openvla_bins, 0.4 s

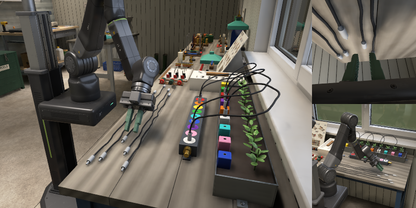R -79 79 751, -20 92 -34, 96 11 -27, 19. Base. Camera 1278, -1 -92 -39

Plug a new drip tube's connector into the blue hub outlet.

121 158 116 128 126 127 45 128 128 128
